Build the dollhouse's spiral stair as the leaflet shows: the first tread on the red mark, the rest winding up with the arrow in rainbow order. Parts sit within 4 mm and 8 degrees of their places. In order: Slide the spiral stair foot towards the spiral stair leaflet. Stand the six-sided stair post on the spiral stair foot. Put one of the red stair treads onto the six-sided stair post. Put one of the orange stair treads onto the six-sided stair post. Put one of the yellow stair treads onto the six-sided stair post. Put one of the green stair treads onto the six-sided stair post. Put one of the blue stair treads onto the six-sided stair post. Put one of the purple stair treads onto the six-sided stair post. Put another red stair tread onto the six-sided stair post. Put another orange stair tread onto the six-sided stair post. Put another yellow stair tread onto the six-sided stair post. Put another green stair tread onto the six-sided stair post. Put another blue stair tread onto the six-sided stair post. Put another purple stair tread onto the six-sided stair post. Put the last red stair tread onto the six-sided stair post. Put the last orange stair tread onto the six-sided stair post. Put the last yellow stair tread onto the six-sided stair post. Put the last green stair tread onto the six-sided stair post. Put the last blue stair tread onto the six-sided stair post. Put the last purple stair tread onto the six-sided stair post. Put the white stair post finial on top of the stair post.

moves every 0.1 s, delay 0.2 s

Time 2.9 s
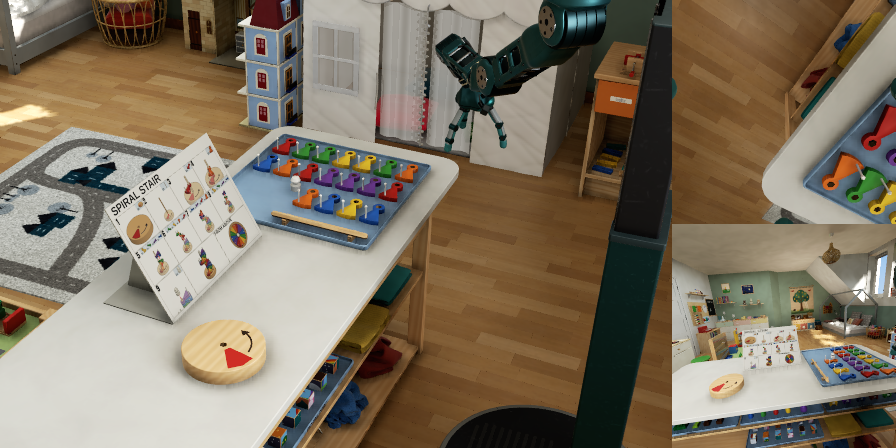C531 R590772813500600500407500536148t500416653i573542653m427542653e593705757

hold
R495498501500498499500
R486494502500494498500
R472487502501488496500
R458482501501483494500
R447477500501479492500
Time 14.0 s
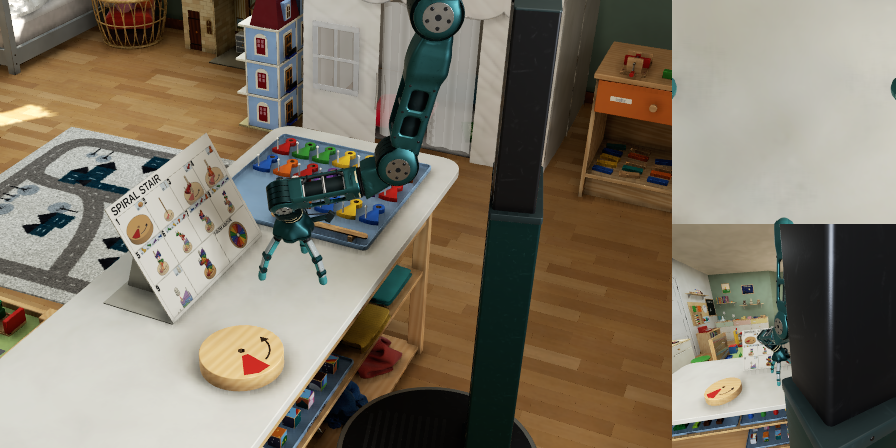C531 R478814725505600499480500402148t500416653i573542653m427542653e534734709

R513479510502503500500
R523478518503506501500
R533478524504508502500
R538479525505510502500
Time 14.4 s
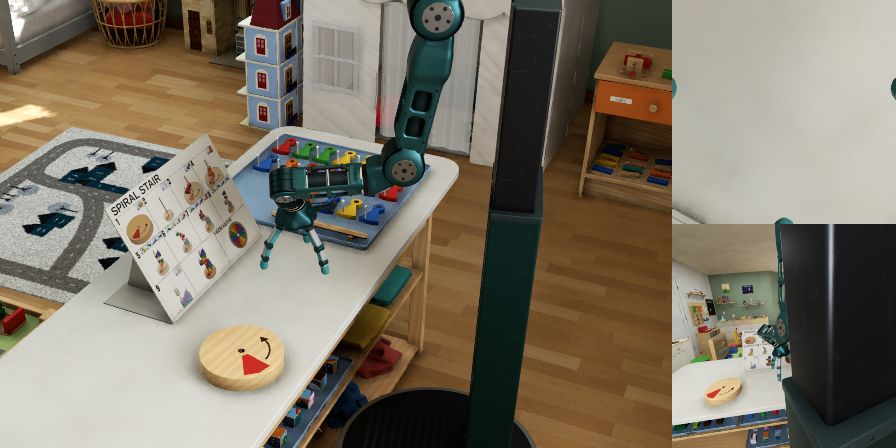C531 R479808726505600499479500402148t500416653i573542653m427542653e538735710

R532484519505508501500
R521490512503505500500
R510495506
R503499501501501499500
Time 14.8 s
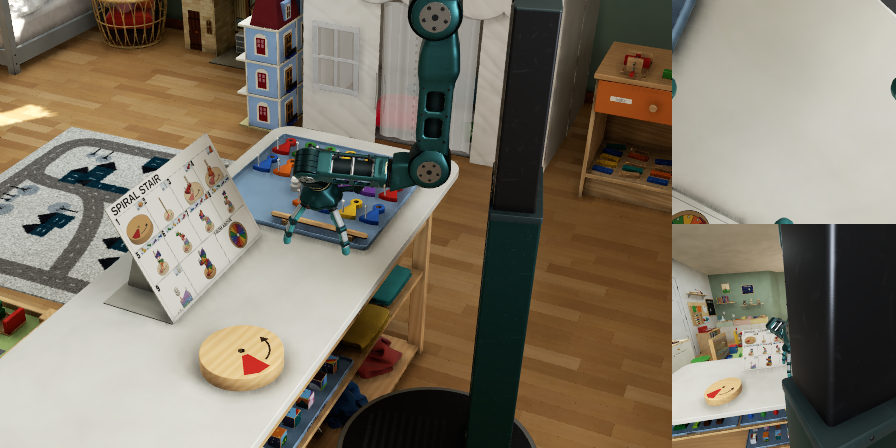C531 R494798737502600506466506406148t500416653i573542653m427542653e552736709

R500500500
hold
R499500499500499500500
R492502495499493501500
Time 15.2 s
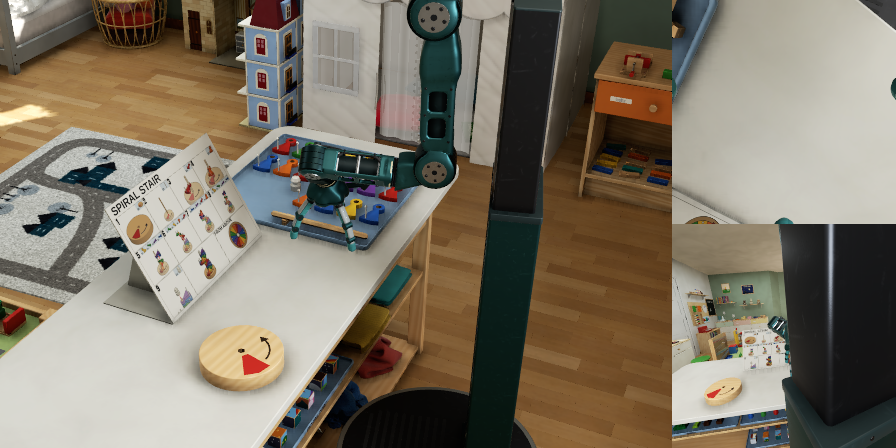C531 R497796738503600507464508407148t500416653i573542653m427542653e554736709

R482503488499484501500
R469505477499470501500
R459506466498459502500
R456506455499453503500
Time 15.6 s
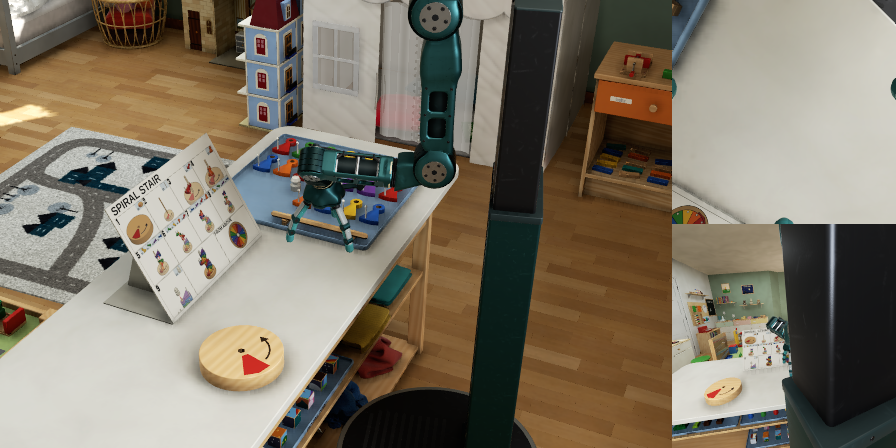C531 R495797737501600506471507404148t500416653i573542653m427542653e554736709

R457505447500450503500
R461503442501450504500
R466501438501451505500
R472500435502453506500
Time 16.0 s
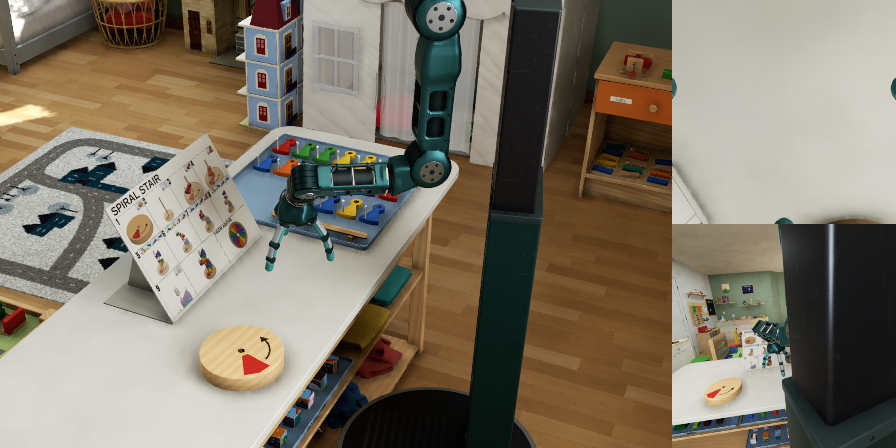C531 R475800717495600505541506409148t500416653i573542653m427542653e550736710

R477498433503455507500
R484497434503459508500
R490496438502463508500
R495496453501472507500
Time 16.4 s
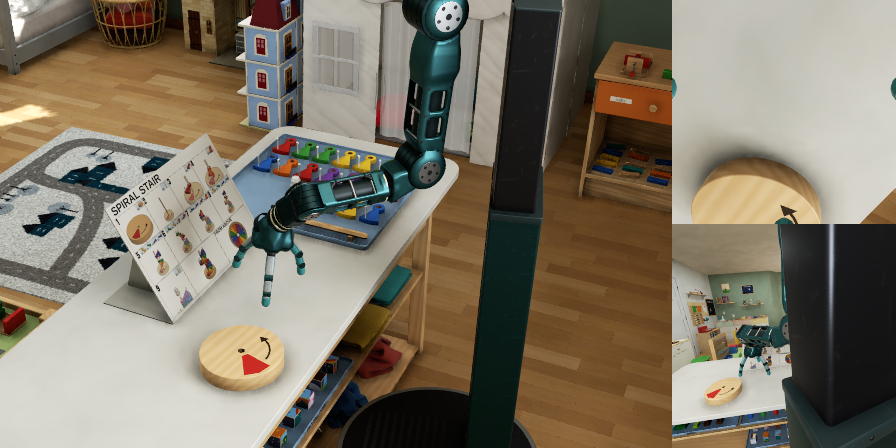C531 R462800689485599503590515458148t500416653i573542653m427542653e546736708

R498497470500483505500
R499498485499492503500
R500499495499497501500
hold
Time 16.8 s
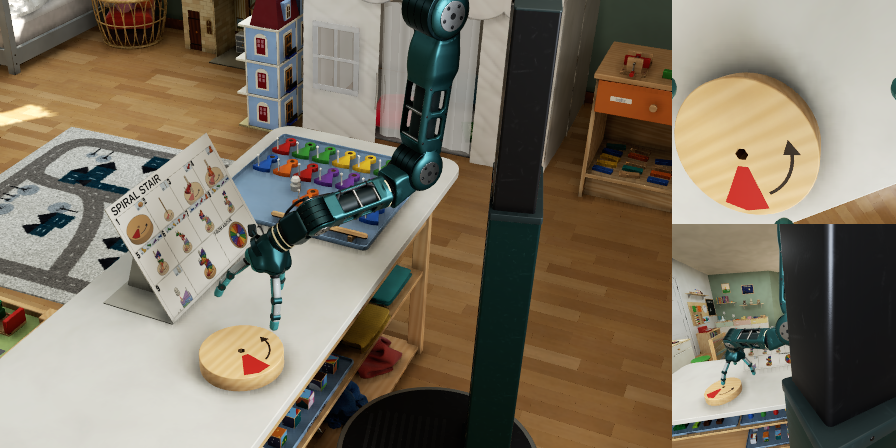C531 R459798669476597499597524497148t500416653i573542653m427542653e544736706

hold
R504504494501498497500
R510508487503496494500
R519513478505493489500
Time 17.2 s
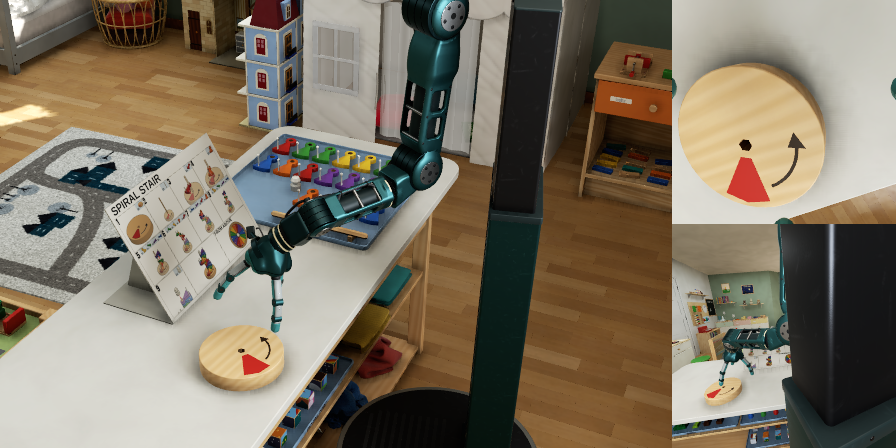C531 R459798667475597497597525501148t500416653i573542653m427542653e544736706

R526517471506490486500
R524520474506491487500
R518520483504493491500
R510519492502496495500
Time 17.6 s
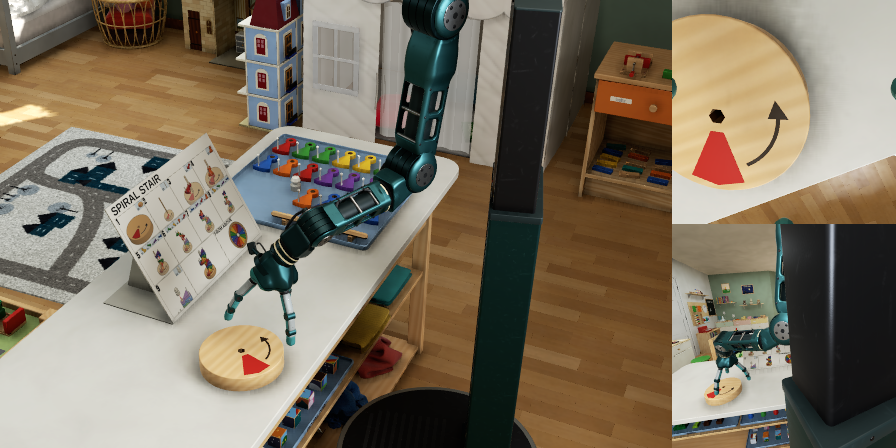C531 R467803658489599502599511513148t500416653i573542653m427542653e540735701

R503517497
R500514500
R500510501
R500506500
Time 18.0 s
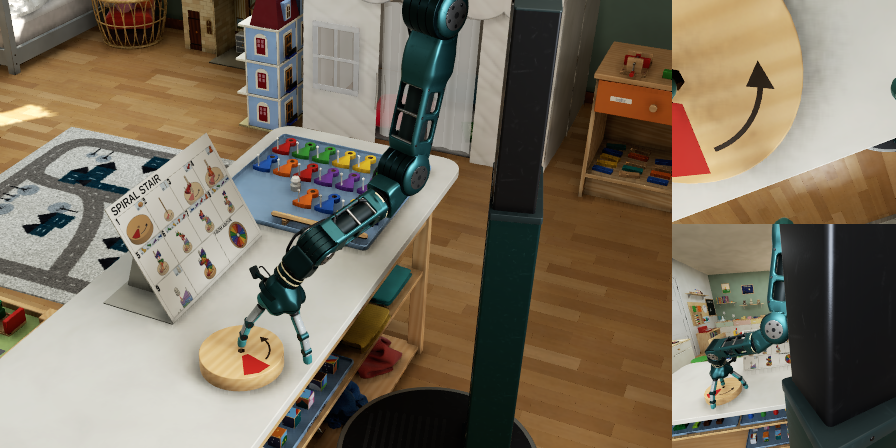C531 R473812653498600506598501520148t500416653i573542653m427542653e536734697

R500503500
hold
Rt500501500
hold
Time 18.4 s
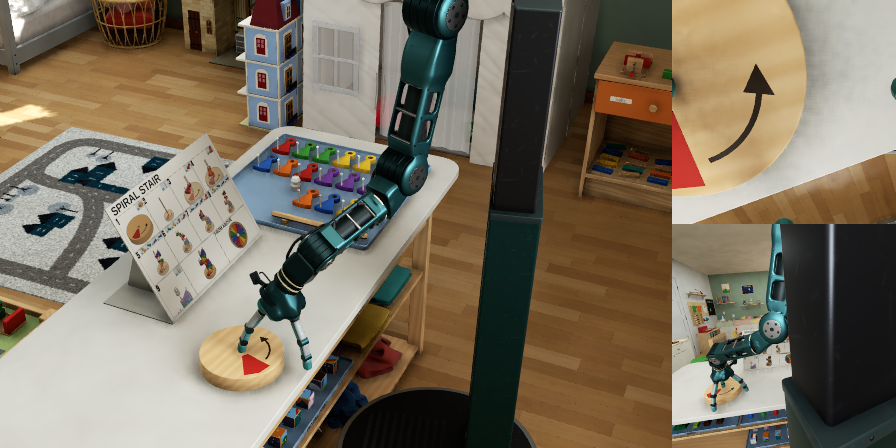C531 R472815653497600506598501520148t500415653i573542653m427542653e535734696

hold
R500500503500503500500t500501500
R501500507500507500500
R501500514500513499500t500501500
R501500520500519499500
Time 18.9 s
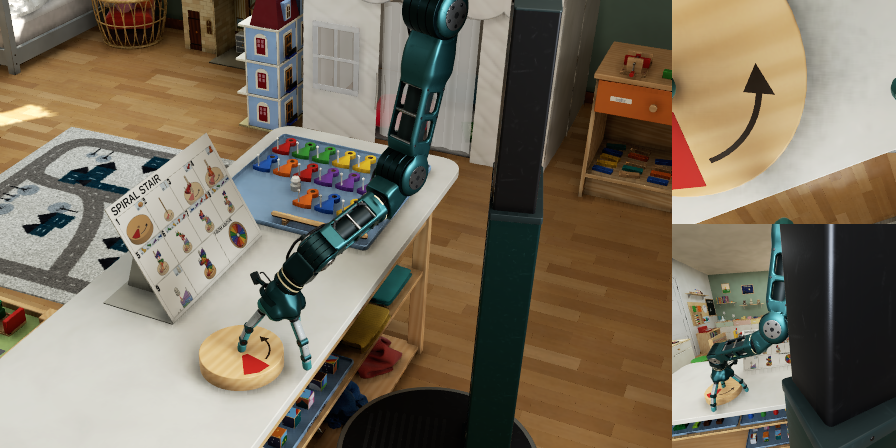C531 R472815653497600505598502518148t500415652i573542653m427542653e536734696

R502500527501527499500
R502500532501534498500
R501501534501538498500t500503501
R499501534501539498500
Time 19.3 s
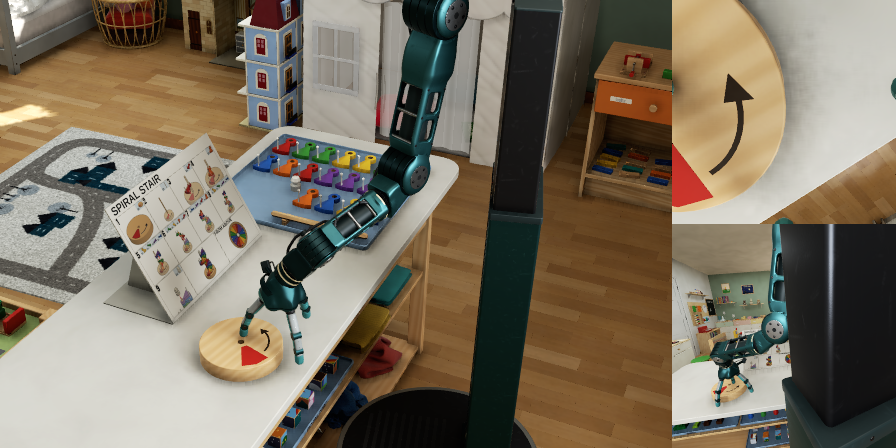C531 R473814662500600505599501486148t500414652i573542653m427542653e537734698

R498501534501536498500
R497501534501531499500t500501501
R496500535501525500500t500499500
R499500536501520501500m505497502
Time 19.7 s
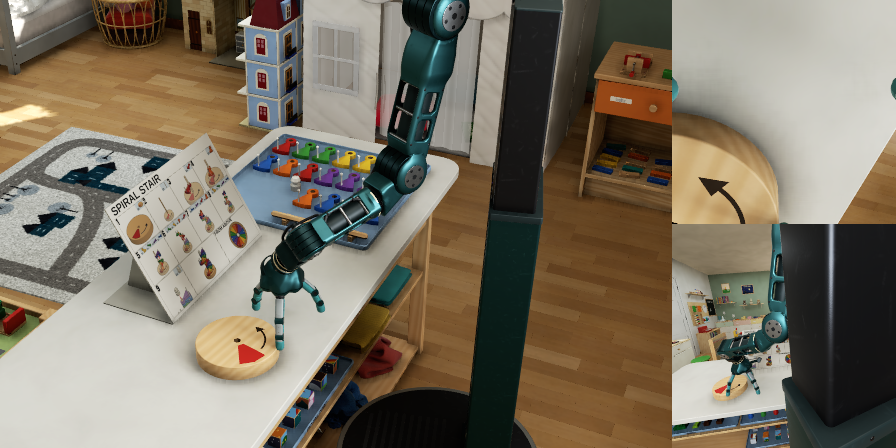C531 R473815677504600504578499438148t500417653i573542653m424544651e535734699

R500500536501517502500
R500500535501517502500m504498501
R501500533501517502500m501500500
R501501533501516502500m499501500
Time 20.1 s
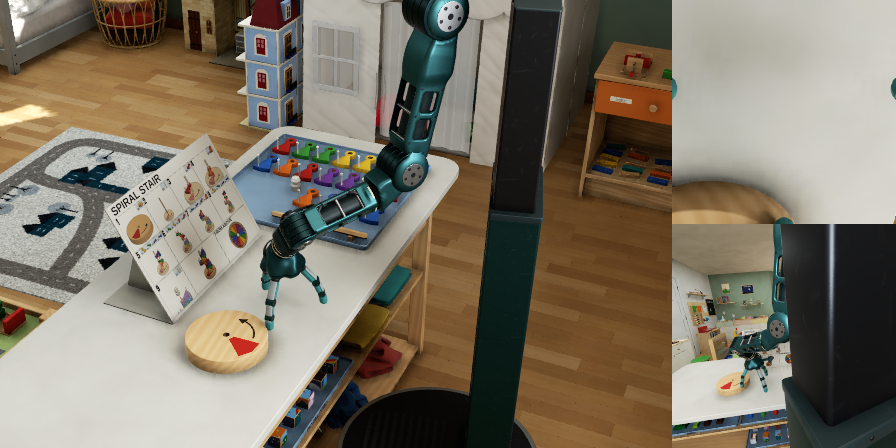C531 R473815692504600503557500418148t500416653i573542653m428542653e536735703

R500501533501516502500
R500500534501516502500
R499500534501515502500
R497501533501515501500
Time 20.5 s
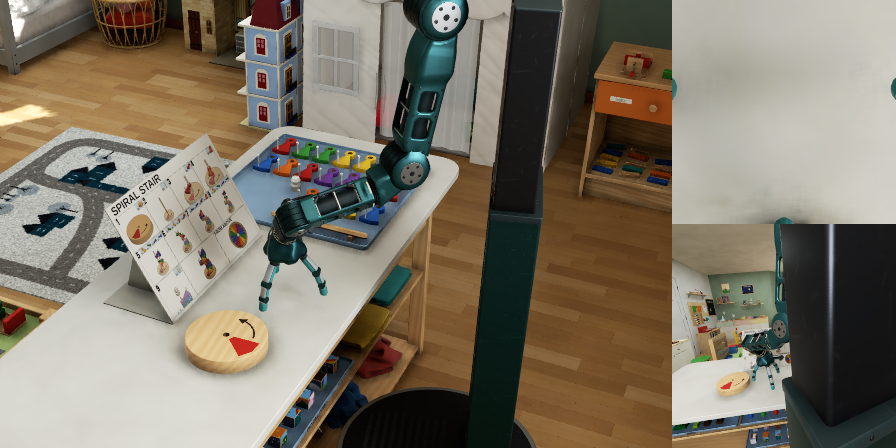C531 R473815707502600503535502406148t500416653i573542653m427542653e537735706

R496501531501514501500
R497500530501512501500
R498500526501510501500
R498500520501508501500
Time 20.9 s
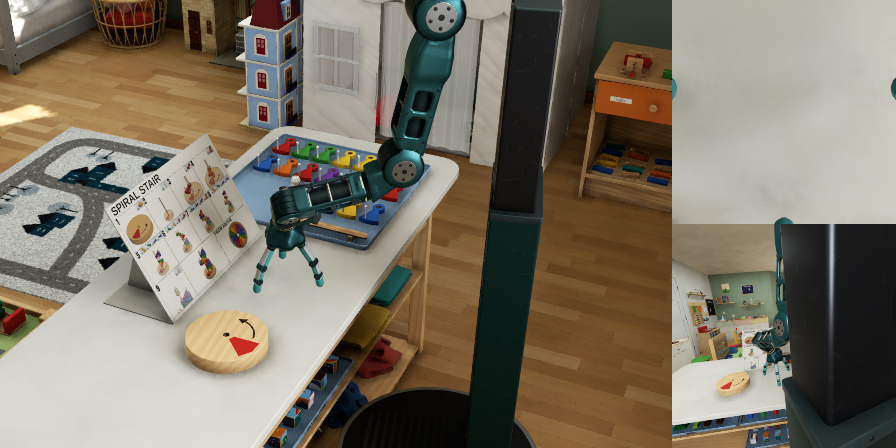C531 R472816721500600503514503401148t500416653i573542653m427542653e536735708

R499500514501506501500
R499500509501504501500
hold
hold
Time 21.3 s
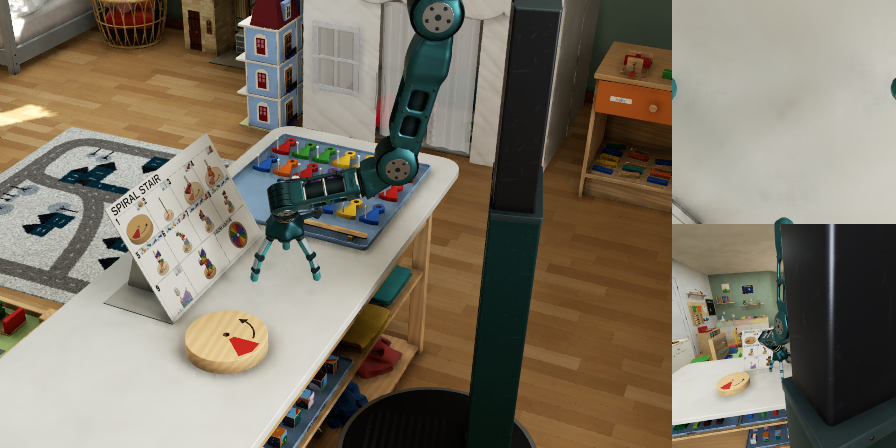C531 R471816729499600504502504400148t500416653i573542653m427542653e533734709

hold
R500496500t500506500i495497500m505497500
R500491500t500511500i491495500m510495500
R497484500t500512500i490494500
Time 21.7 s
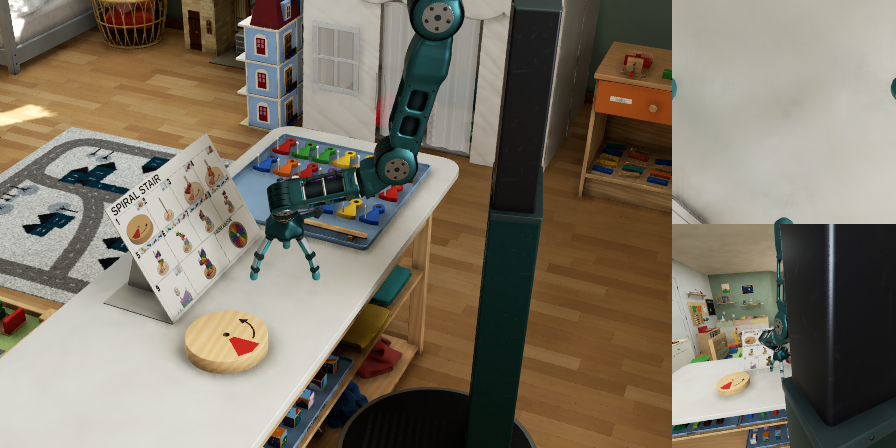C531 R471816730499600504502504400148t500416653i573542653m427542653e533734710

R492477500500500501500t500509499i491495499m508495499
R479472500500500504500t500506500i491495500m509495500
R466470500500500506500t500505500i490494500m509495500
R455468501500500508500t500505500i490494500m510494500
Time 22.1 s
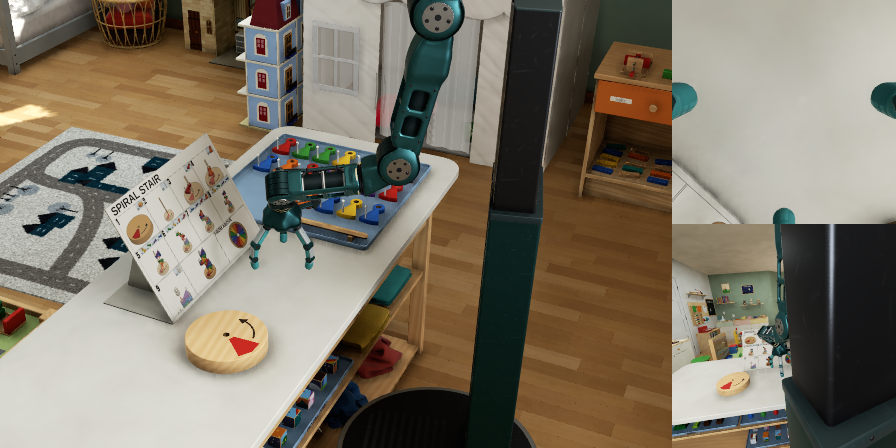C531 R468807730498600504502504400123t500430652i560535653m439535653e534734710

R453469501500500509500t500506500i490494500m509495500
R463475500500500508500t500507500i490494500m509495500
R476483500500500505500t500508500i490494500m510494500
R489491500500500503500t500509500i490494500m510494500
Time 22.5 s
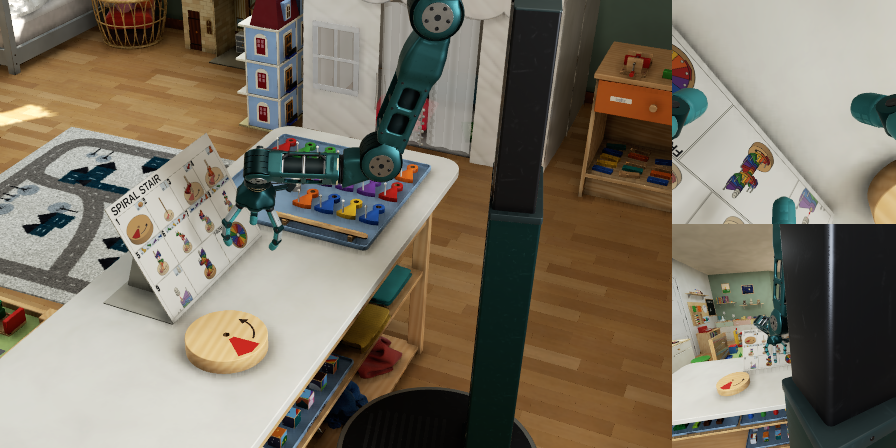C531 R452795730487599504501504400104t500436652i550529653m449529653e525732710

Rt500509500i490494500m510494500
R500500500t500508500i490494500m510494500
Rt500509500i489494500m511494500
Rt500512500i489494500m511494500
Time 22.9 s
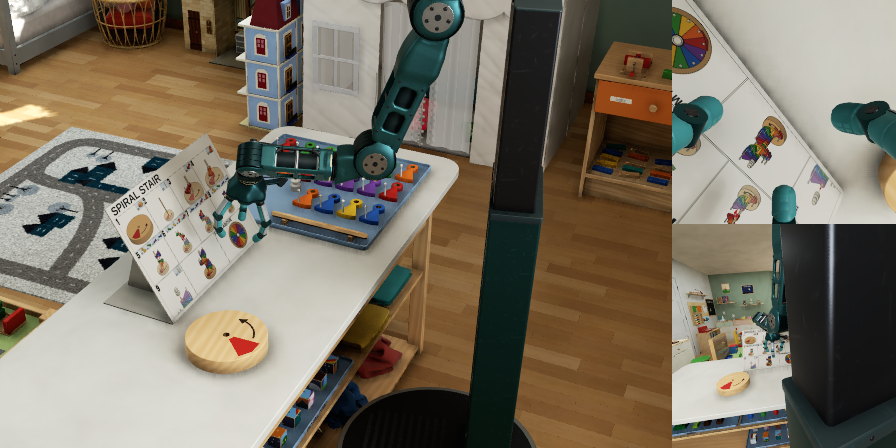C531 R445791730482598504501504400079t500446653i538522653m460523653e521731710

Rt500512500i489494500m511493500
Rt500512500i495497500m506496500 B500500504
Rt500512500i495497500m506497500 B500500513
Rt500512500 B500500524
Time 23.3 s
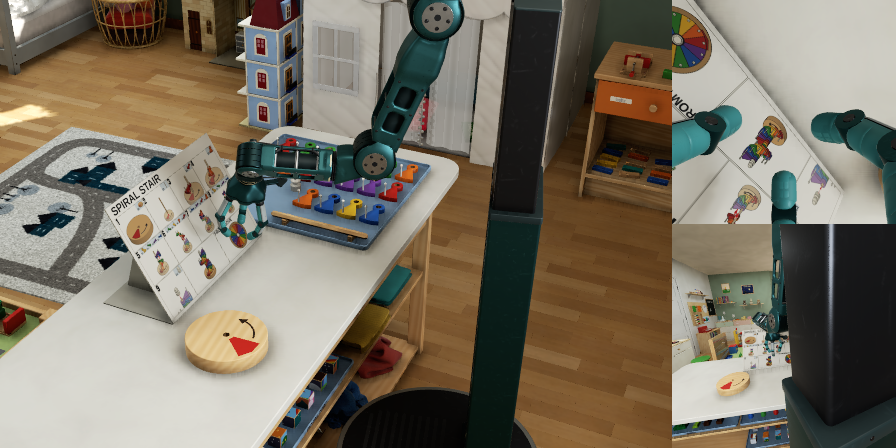C531 R445791730482598504501504400048t500461653i524514653m474515653e521731710

Rt500505498i492495497m508495497 B500500535
R500500499t500501500i499500500m502499500 B500500544
Rt500502500i498499499m502499499 B500500553
R500500499t500511497i489494495m511494495 B500500560
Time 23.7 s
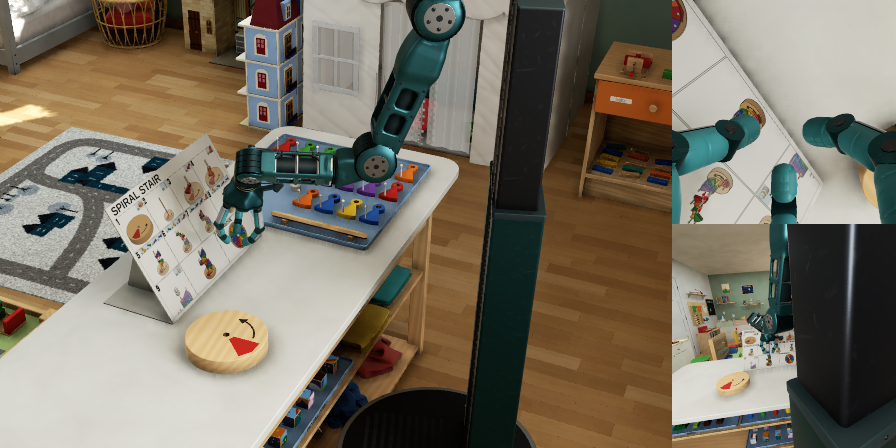C531 R443791719482598502509504400031t500473652i519511652m481511652e521731707

Rt500502500i502501500m498501500 B500500567
R500500499t500500501i504502502 B500500572
Rm493504503 B500500576
B500500578
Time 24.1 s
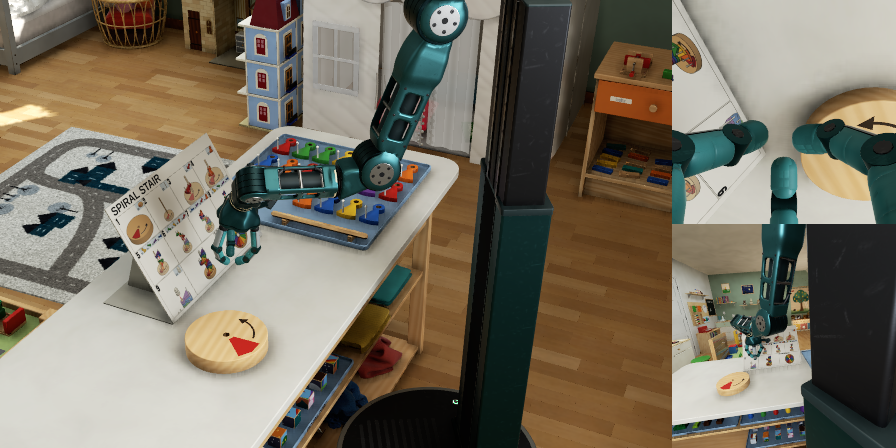C531 R443791695482598499528504404022t500478651i515509650m484509650e522731698

R500500500500499500500 B500500579
B500500578
B500500577
B500500573
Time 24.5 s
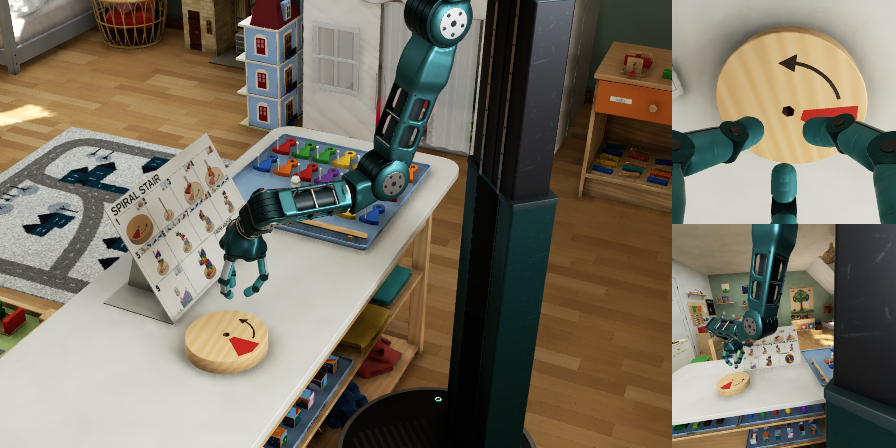C531 R449791666483598495550504414031t500475653i520512653m479512652e525731687

B500500568
B500500561
B500500554
B500500545
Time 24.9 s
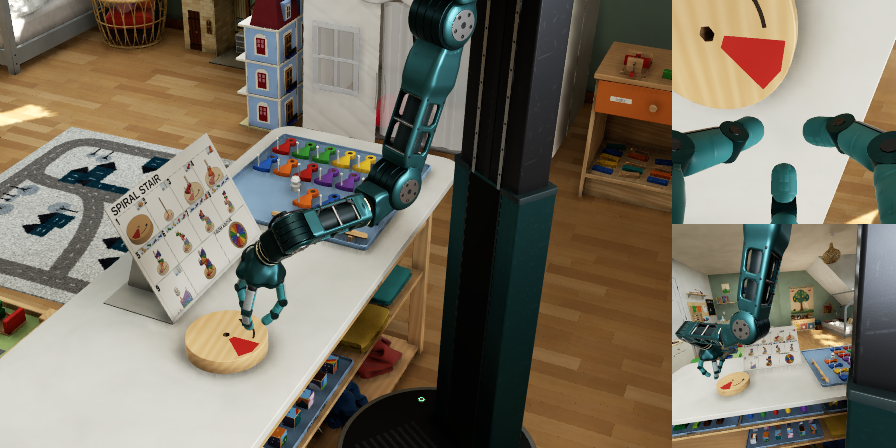C531 R461791641484598491568504427031t500475653i520512653m479512652e530731678

R500500501 B500500535
B500500525
R499500501500501500500 B500500515
B499500504
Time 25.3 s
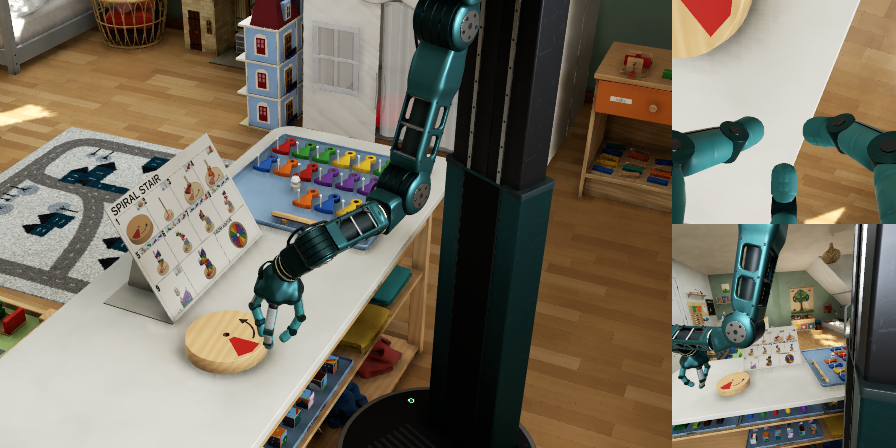C531 R470791628485598489577504436031t500475653i520512653m479512652e535731673

R499499501 B492500489
B480500472
R501499502 B469501456
R503498504 B460502444
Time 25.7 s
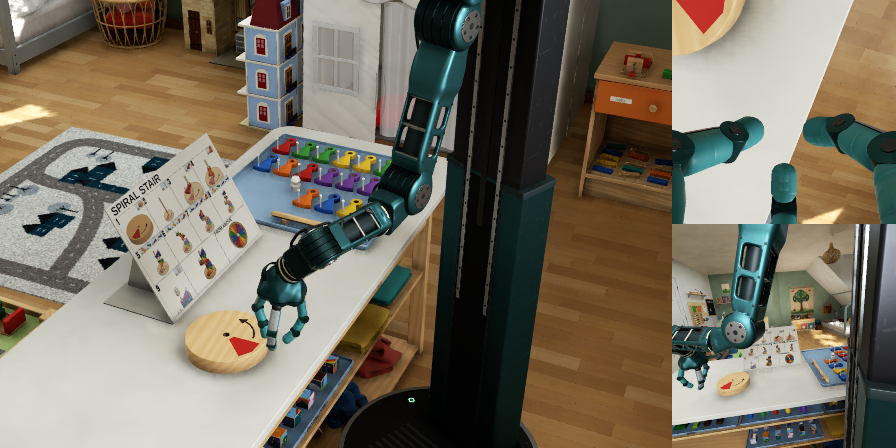C531 R471791629485598490576504435031t500475653i520512653m479512652e536731673

B453503436
R501498502 B450503433
B451503433
B455503439
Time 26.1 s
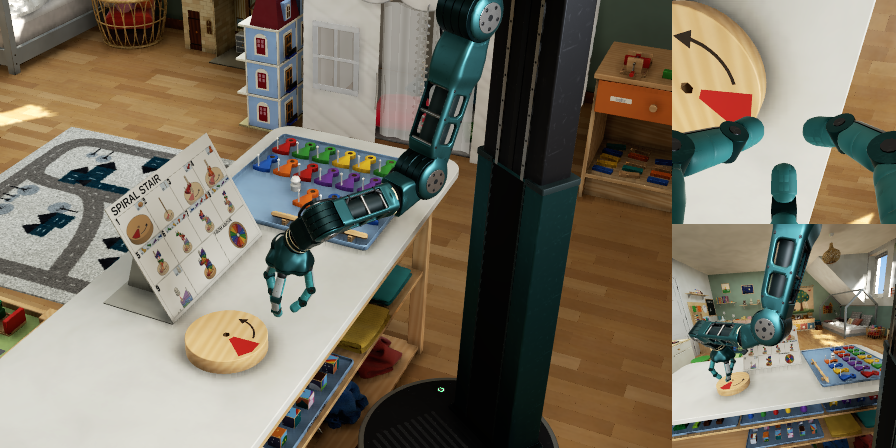C531 R474791659484598492563504423031t500475653i520512653m479512652e545731688

B461502448
R499501498 B471501461
B482501476
R498502498 B494500490
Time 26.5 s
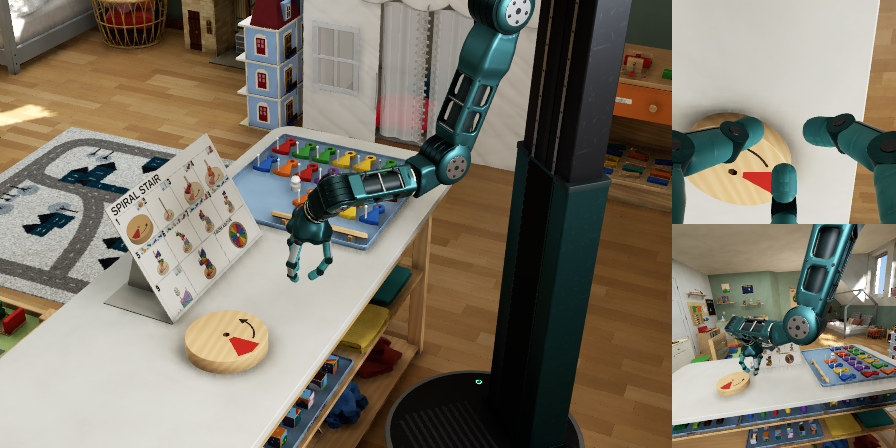C531 R483790687482598495549504413031t500475653i520512653m479512652e558731704

R497502497 B502500492
B506500482
R498501500 B508500468
B510500457
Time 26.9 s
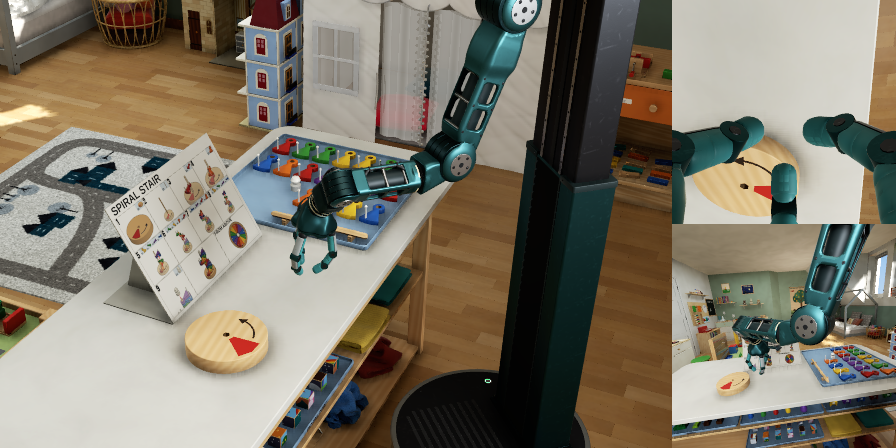C531 R484791692482598496545504411031t500475653i521512653m479512652e561731708

B512500447
B514500438
R499500501 B516499431
B517499426
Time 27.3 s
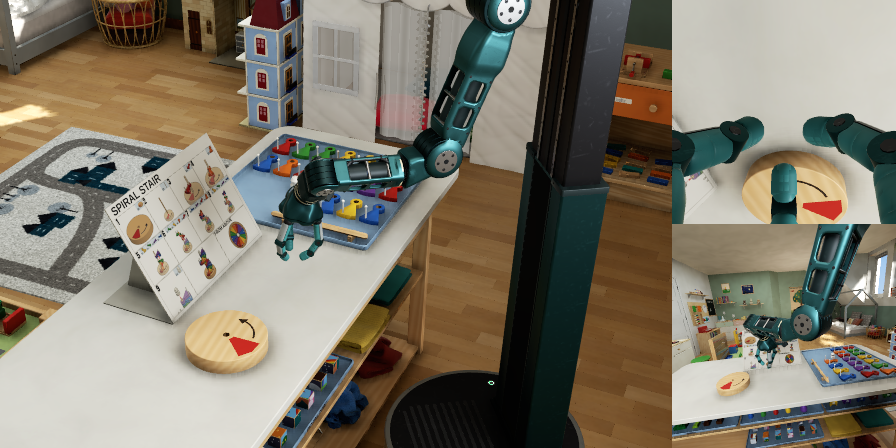C531 R476791708482598498532504405031t500475653i521512653m479512652e555731712

B518499423
B519499422
R501500501 B519499422
B518499424
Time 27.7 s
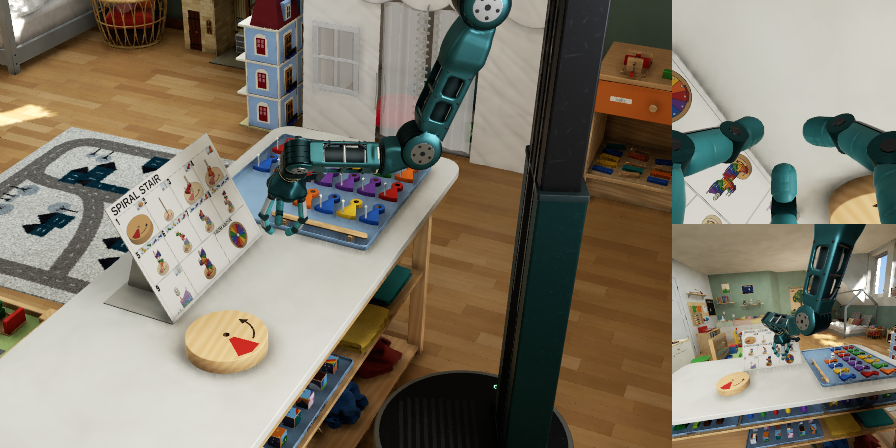C531 R467791736482598502511504401031t500475653i520512653m479512652e546731722

B516499429
B515499436
B513499444
B511499454
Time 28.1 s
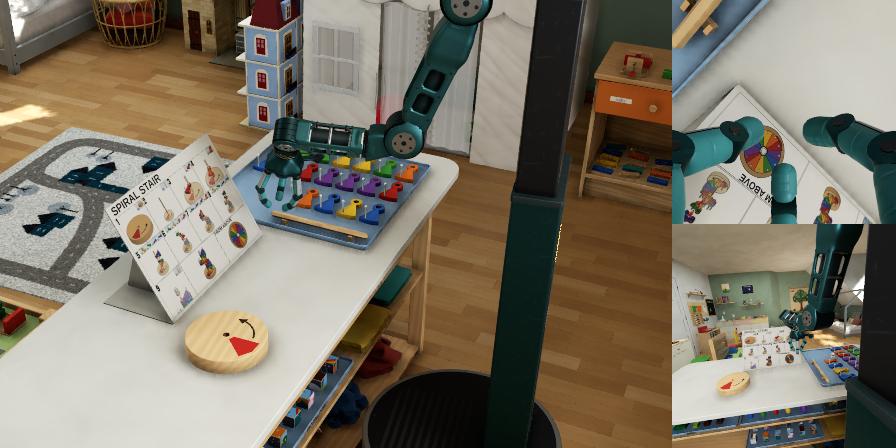C531 R466791765483598506488504401031t500475653i520512653m479512652e540731734

R500499499 B508500465
B506500477
R500499498 B503500489
R500500498
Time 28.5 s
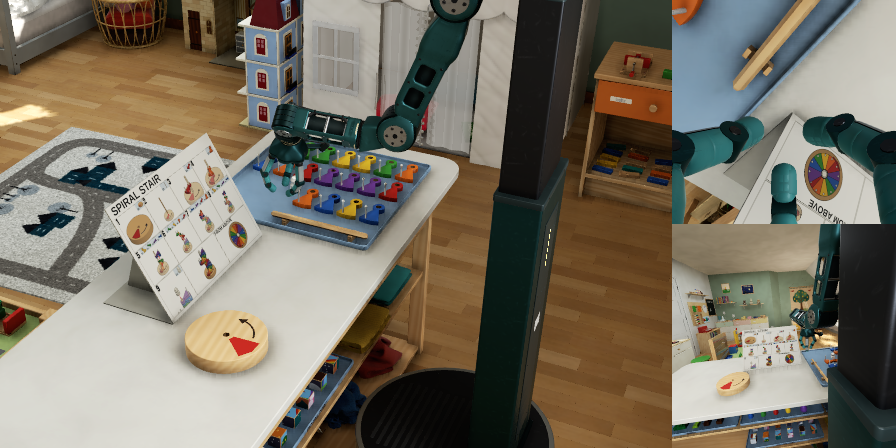C531 R468791782484598508476504403031t500475653i520512653m479512652e537731742

hold
hold
hold
hold
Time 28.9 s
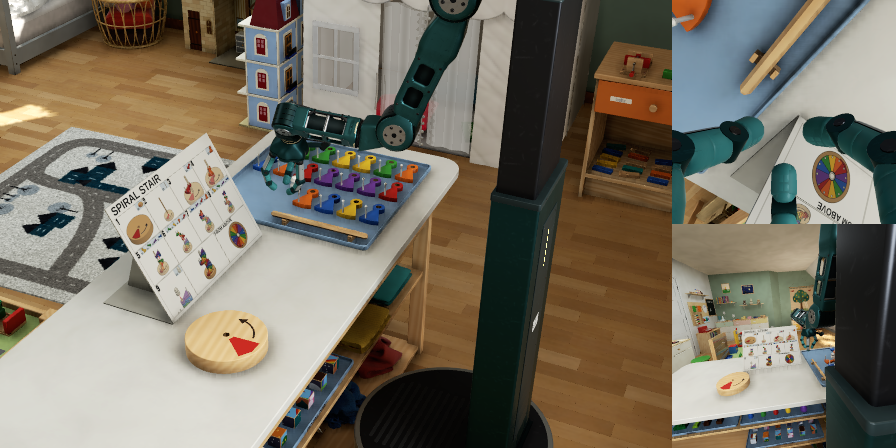C531 R468791783484598509474504403031t500475653i520512653m479512652e536731744

R506504503497501499500
R514510505492503498500
R526517508485505497500
R536522511480507497500
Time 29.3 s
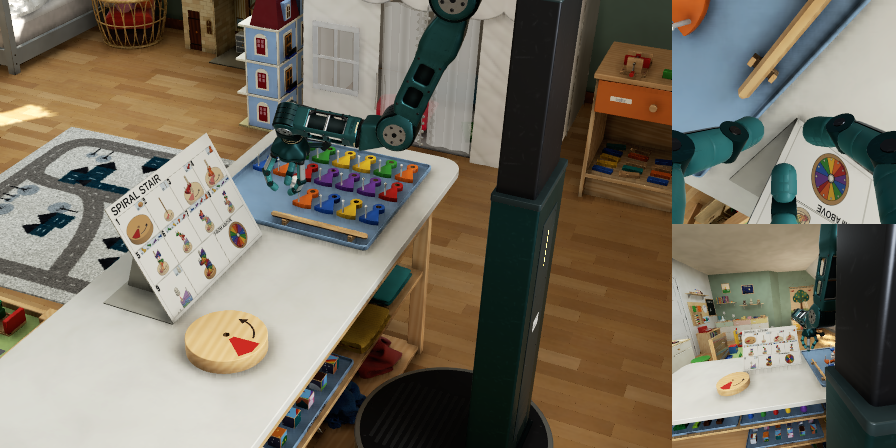C531 R469792783484599507474503403031t500475653i520512653m479512652e537731744

R537523509478508498500
R531521505480507500500
R520516501486504501500
R510511499493502500500
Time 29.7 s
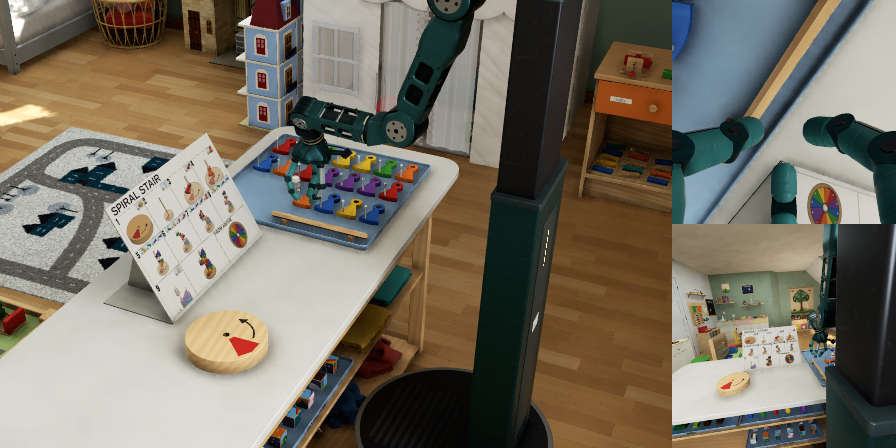C531 R484801786487597478463475410031t500476653i521512653m479512652e540732749

R503505500498501500500
hold
R500500500
hold
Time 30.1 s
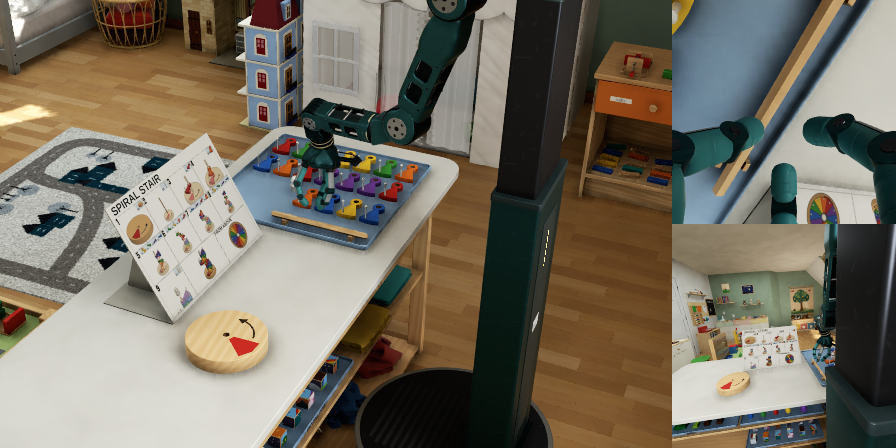C531 R488805786486594469461465415031t500476653i521512653m479512652e542732752

R500501500
R500505500
R499511499
R499517497
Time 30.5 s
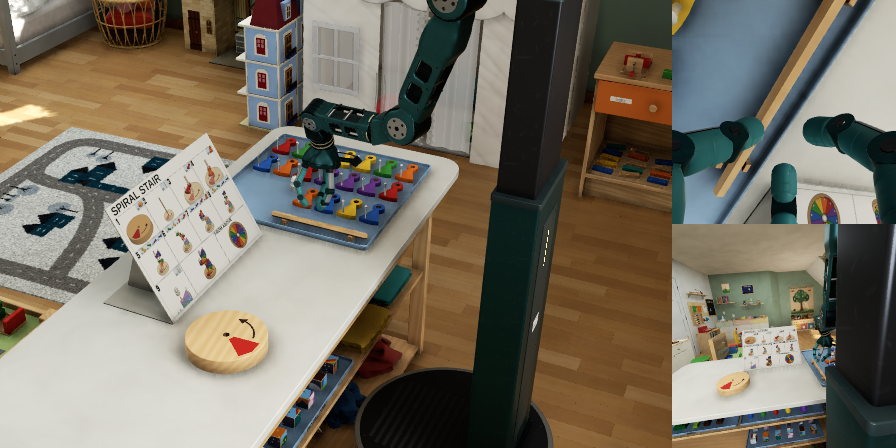C531 R488806786486594469461466415031t500476653i521512653m479512652e542732751

R499521497
R499520496
R498517496
R498513497
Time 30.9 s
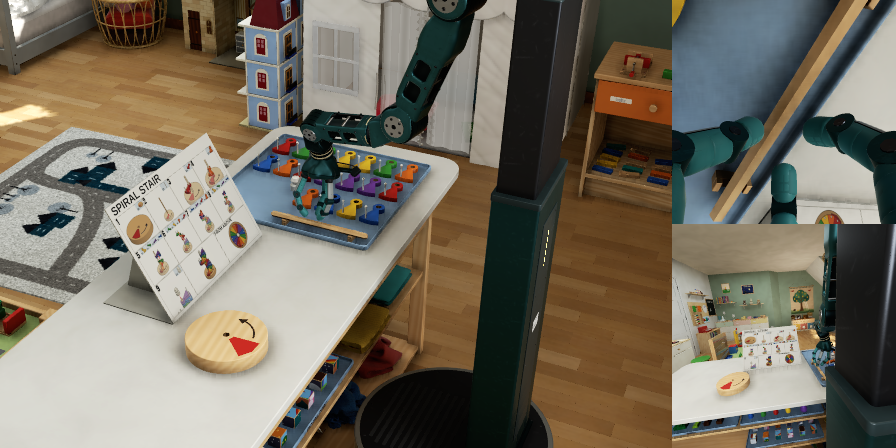C531 R488813785486594469461466415031t500476653i521512653m479512652e540731752

R499509497
R500504498500500499500
hold
hold
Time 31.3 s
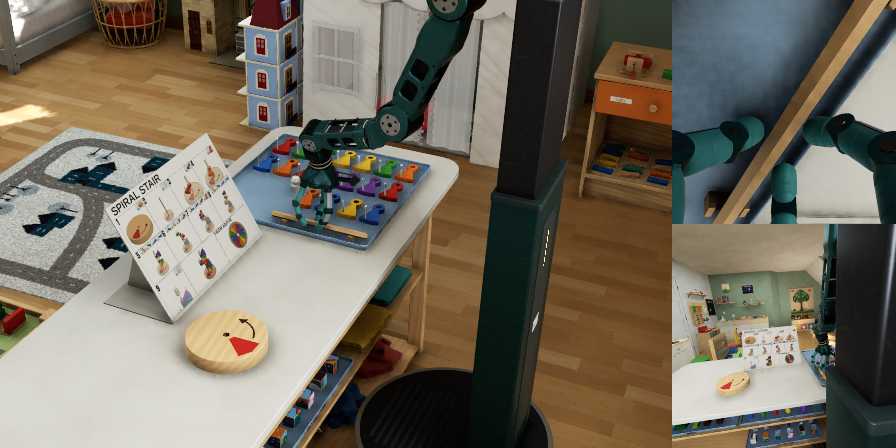C531 R487819784486594469461466415031t500476653i521512653m479512652e538730753

hold
Rt500505500i495497500m504498500
hold
Rt500505500i495497500m504497500
Rt500505500i495497500m504497500
Rt500501500i495497500m504497500
